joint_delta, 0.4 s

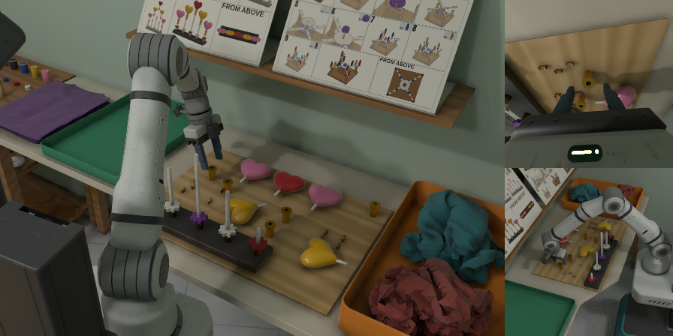R joints -18 34 95 -16 59 127, 587 118 853, -4 -26 -96, 99 -17 0, 55. Torso joints 391. Base. Camera -497 -480 1685, 75 33 -57, 41 -91 2

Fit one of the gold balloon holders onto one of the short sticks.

R501518509496474508486
